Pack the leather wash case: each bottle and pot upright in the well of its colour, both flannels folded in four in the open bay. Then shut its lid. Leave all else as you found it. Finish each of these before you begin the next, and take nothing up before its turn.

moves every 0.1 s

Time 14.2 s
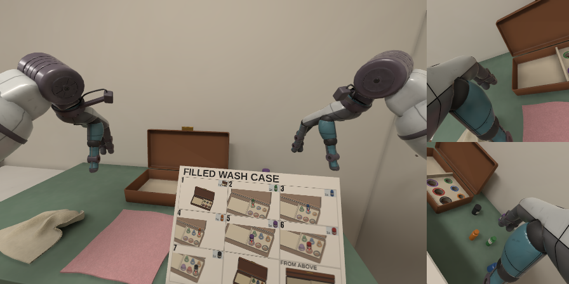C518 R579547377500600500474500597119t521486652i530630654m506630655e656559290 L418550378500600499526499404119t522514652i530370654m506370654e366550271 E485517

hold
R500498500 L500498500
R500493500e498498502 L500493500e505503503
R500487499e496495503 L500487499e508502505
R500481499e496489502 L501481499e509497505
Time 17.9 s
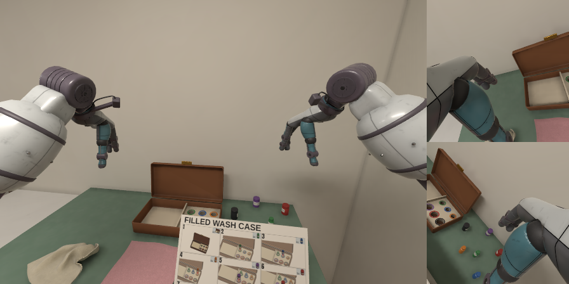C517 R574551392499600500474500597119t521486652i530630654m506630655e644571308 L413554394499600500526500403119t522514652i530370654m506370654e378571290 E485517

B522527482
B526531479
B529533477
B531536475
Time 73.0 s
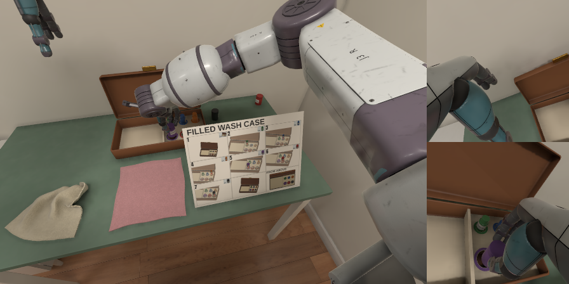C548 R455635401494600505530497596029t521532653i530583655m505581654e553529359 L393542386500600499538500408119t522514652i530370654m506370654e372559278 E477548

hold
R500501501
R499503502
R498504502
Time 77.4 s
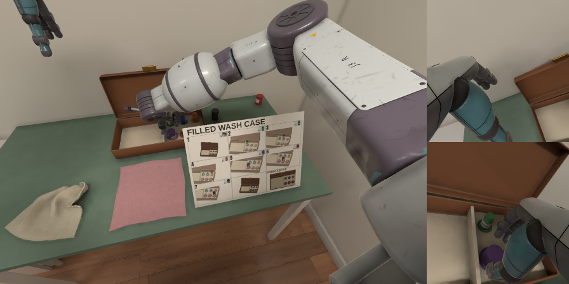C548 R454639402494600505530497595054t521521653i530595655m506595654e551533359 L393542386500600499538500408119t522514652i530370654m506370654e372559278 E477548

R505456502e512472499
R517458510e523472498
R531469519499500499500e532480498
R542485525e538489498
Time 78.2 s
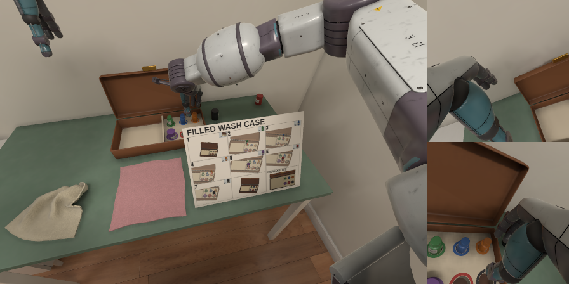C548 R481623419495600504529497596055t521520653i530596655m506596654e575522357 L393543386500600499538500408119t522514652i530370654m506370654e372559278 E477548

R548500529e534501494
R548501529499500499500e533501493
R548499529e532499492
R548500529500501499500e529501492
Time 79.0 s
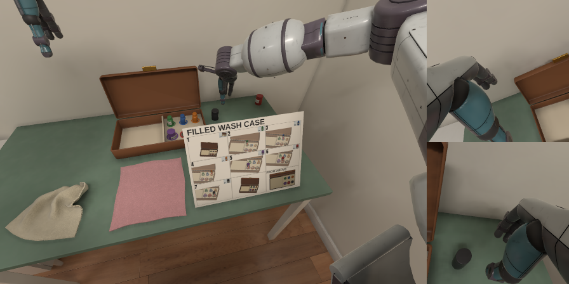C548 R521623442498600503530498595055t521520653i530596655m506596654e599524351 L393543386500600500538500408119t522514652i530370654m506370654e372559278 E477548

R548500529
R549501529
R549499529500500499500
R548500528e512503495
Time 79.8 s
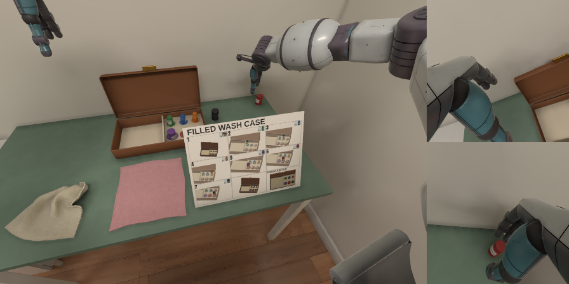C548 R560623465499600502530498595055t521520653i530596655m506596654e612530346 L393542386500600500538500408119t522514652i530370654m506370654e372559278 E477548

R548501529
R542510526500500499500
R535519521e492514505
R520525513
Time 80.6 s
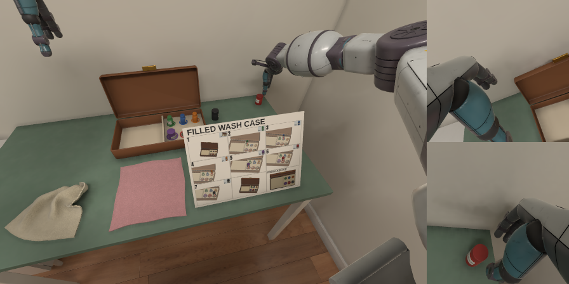C548 R577633475501600502530498595055t521520653i530596655m506596654e609538348 L393542386500600499538500408119t522514652i530370654m506370654e372559278 E477548

hold
hold
R494506502
R488513503
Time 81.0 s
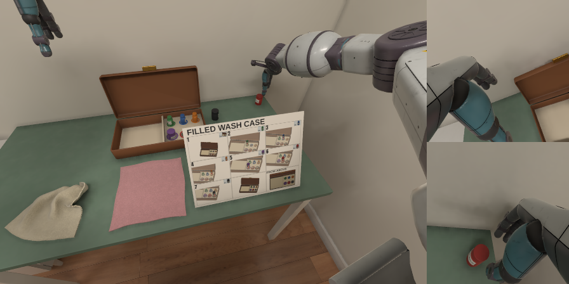C548 R576634476501600502530498595055t521520653i530596655m506596654e608539348 L393542386500600499538500408119t522514652i530370654m506370654e372559278 E477548

R485521503
R489524502
R494524501
R499520501e491508503
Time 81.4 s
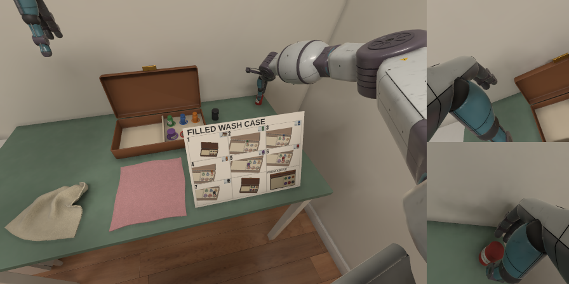C548 R572643476501600501530498595055t521520653i530596655m506596654e603544350 L393543386500600499538500408119t522514652i530370654m506370654e372559278 E477548

R501512500
hold
hold
hold
R500500500
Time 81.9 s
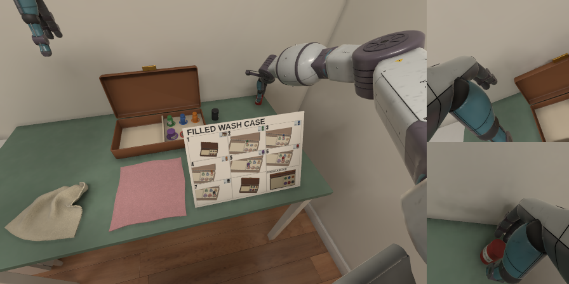C548 R572646476501600502530498595055t521520653i530596655m506596654e602545351 L393542386500600499538500408119t522514652i530370654m506370654e372559278 E477548

Rt501504500i500496500m500497500
Rt501508500i500492500m500493500
Rt500511500i500490500m500490500
Rt500511500i500489500m500490500
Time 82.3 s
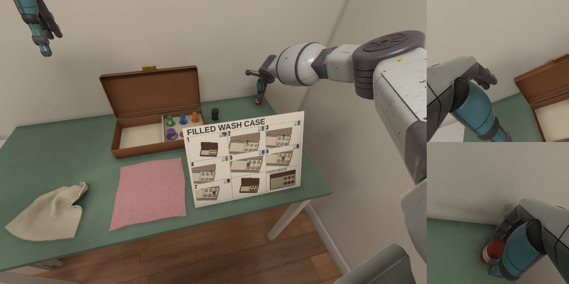C548 R572646476501600502530498595037t521529653i530587655m506587654e602545351 L393542386500600499538500408119t522514652i530370654m506370654e372559278 E477548

Rt500509500i500494500m500490500
Rt500498500i500498499m500495500
Rt500502499i500495499m500500499
Rt501510498i500491498m500499499
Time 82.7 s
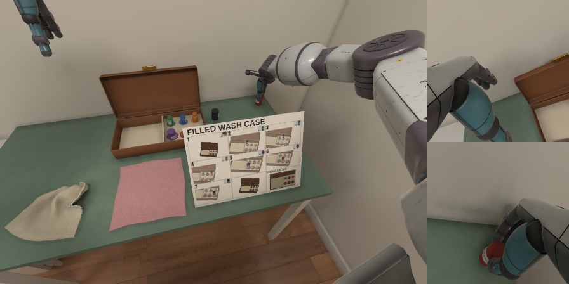C548 R572645476501600502530498595033t521530653i530583655m506582654e602545351 L393542386500600499538500408119t522514652i530370654m506370654e372559278 E477548

Rt502519495i499488497m500497498
Rt502517496i499489497
Rt501513497i499491498m500497499
hold
hold
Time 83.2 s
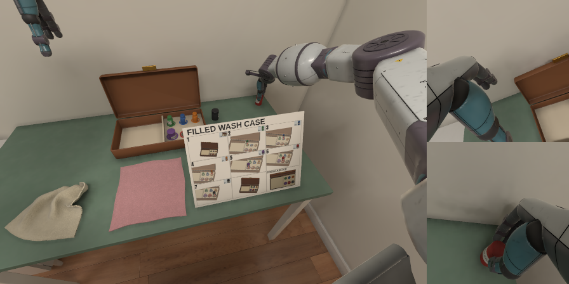C548 R572646476501600502530498595030t521532653i530583655m506583654e602545351 L393542386500600499538500408119t522514652i530370654m506370654e372559278 E477548

R500489500
R500476500
R498458500t502513497i500489497
R494451497e512473495
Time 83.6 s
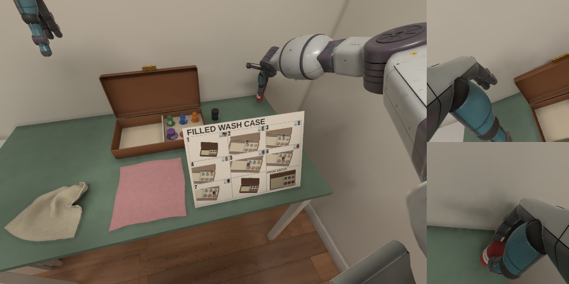C548 R571634476501600502530498595030t521532653i530583655m505583654e605540349 L393542386500600499538500408119t522514652i530370654m506370654e372559278 E477548

R483454488500501500500t502515497i500488497m501496499
R469467477t502517496i499487497
R458483470499502499500t502518495m500495498
R454494467499503499500i499487496e498487500
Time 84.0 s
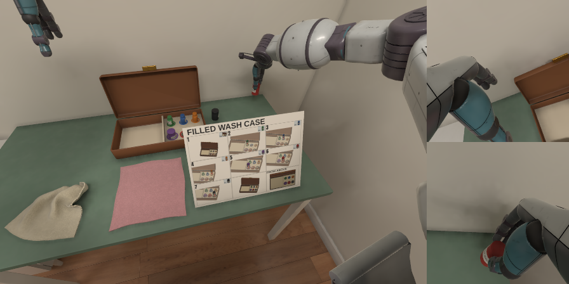C548 R562623469501600503532497595030t521532653i530583655m506583654e609531347 L393542386500600499538500408119t522514652i530370654m506370654e372559279 E477548

R451501466e493488502
R451501466499502500500e491491503
R451501465499502500500e489496505
R451500465499503500500e486495506
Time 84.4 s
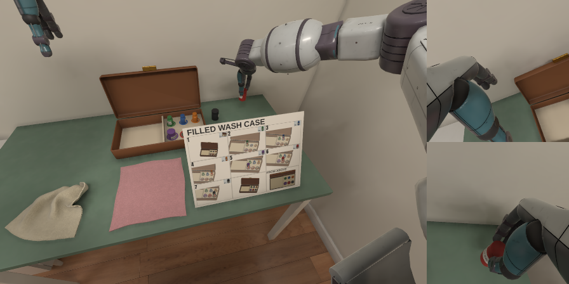C548 R540623454501600503535497594029t521532653i530582655m505582654e606528348 L393542386500600499538500408119t522514652i530370654m506370654e372559278 E477548

R451501465e483495507
R451500466499502500500e481495507
R451500466499502500500e478496508
R451501466499502500500e474496509
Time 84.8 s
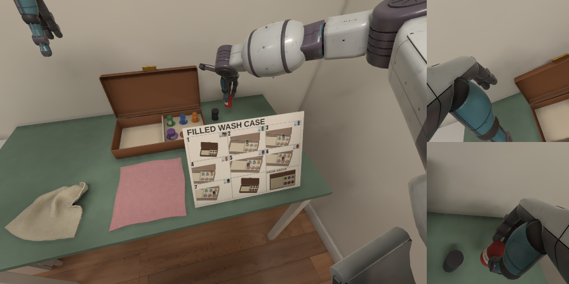C548 R520623440501600503538497592029t521532653i530582655m505582654e599526351 L393542386500600499538500408119t522514652i530370654m506370654e372559278 E477548

R452500466499502500500e473497509
R452499466500502500500e470496509
R452501466500502499500
R452500466499502499500
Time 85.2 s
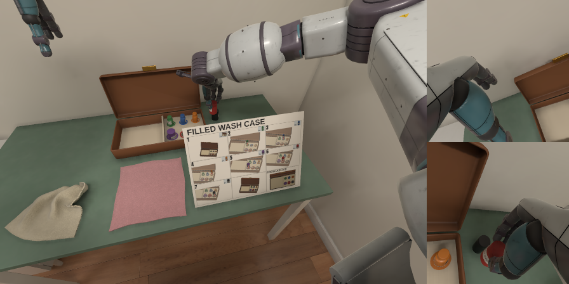C548 R500623426501600503541497591029t521532653i530582655m505582654e588525355 L393542386500600499538500408119t522514652i530370654m506370654e372559278 E477548

R452500466499502500500e465500508
R452500466499503500500e462498507
R452500466e460499506
R453501467500502500500e460502505
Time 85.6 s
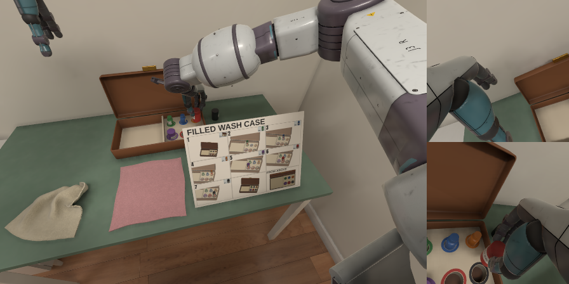C548 R481623413501600502544497590029t521532653i530582655m505582654e574525358 L393542386500600499538500408119t522514652i530370654m506370654e372559278 E477548

R458511470500502500500e462507504
R466523475e463515504
R479527487e476515502
R493526495
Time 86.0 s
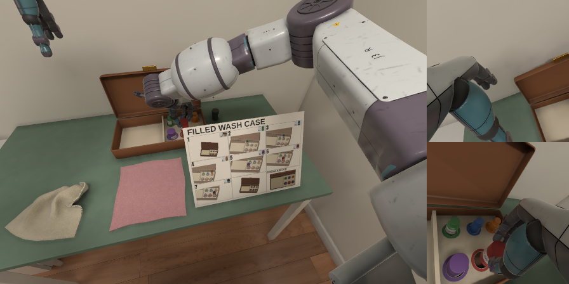C548 R469632404502600502545497589029t521532653i530582655m505582654e560529359 L393543386500600499538499408119t522514652i530370654m506370654e372559278 E477548

R500515500500501500500
hold
R500500500
R500499500
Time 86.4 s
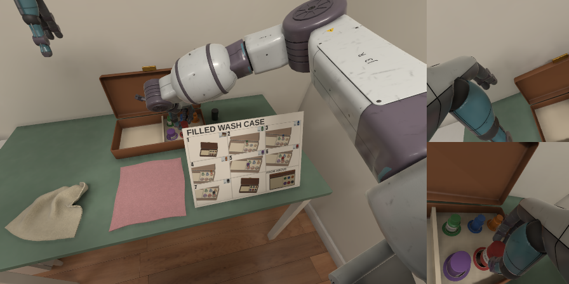C548 R469635404501600502546497589029t521532653i530582655m505582654e559532359 L393543386500600499538500408119t522514652i530370654m506370654e372559278 E477548

hold
R500501501
R500502502
R499504502
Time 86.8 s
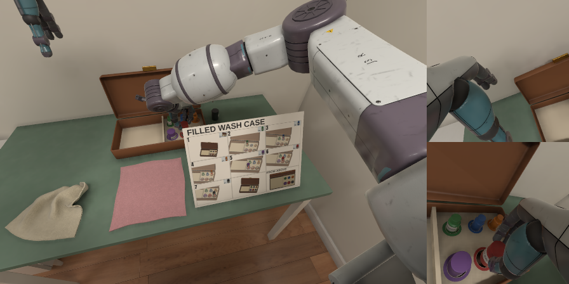C548 R469635405502600502546497589029t521532653i530582655m505582654e559532359 L393543386500600499538500408119t522514652i530370654m506370654e372559278 E477548

R499505502
R499505502
R499505502
R499505501
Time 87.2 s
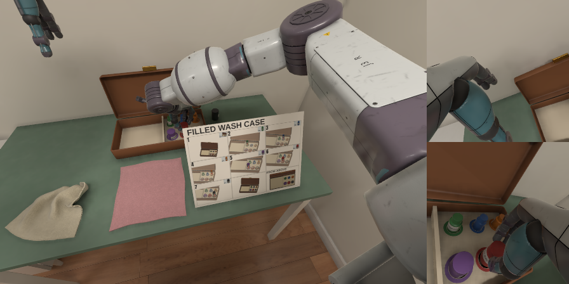C548 R469637406502600502546497589029t521532653i530582655m505582654e558533359 L393543386500600499538500408119t522514652i530370654m506370654e372559278 E477548

R500506500
R500506500
R500506500
R500505500
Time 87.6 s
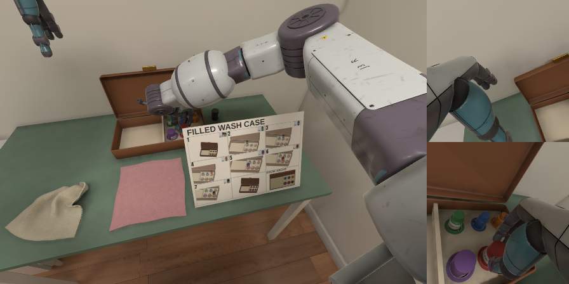C548 R468640406502600502546497589029t521532653i530582655m505582654e557535359 L393543386500600499538500408119t522514652i530370654m506370654e372559278 E477548

R500505500
R500505500
R500505500
R501505500e499500500
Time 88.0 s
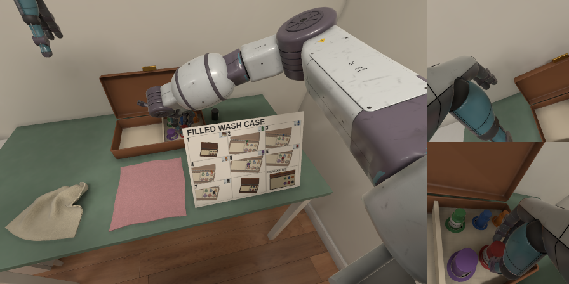C548 R468642406501600502546497589029t521532653i530582655m505582654e557537359 L393543386500600499538500408119t522514652i530370654m506370654e372559278 E477548

R501506500e498500500
R500506500
R500505500
R500505500
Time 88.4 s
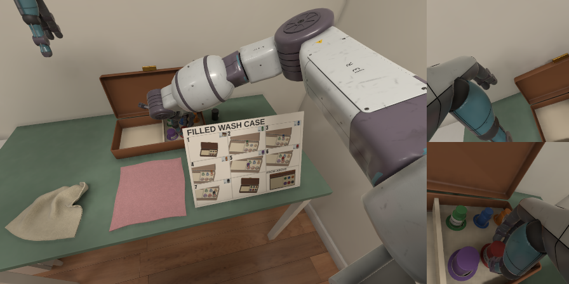C548 R469644406502600502546497589029t521532653i530582655m505582654e556537359 L393543386500600499538500408119t522514652i530370654m506370654e372559278 E477548

R500506500
R500505500
R500500500
hold
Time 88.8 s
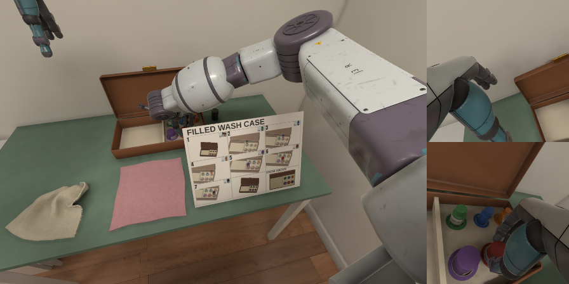C548 R469645406501600502546497589029t521532653i530582655m505582654e556538360 L393543386500600499538500408119t522514652i530370654m506370654e372559278 E477548

hold
hold
hold
hold
Rt502513497i500490497m501497499
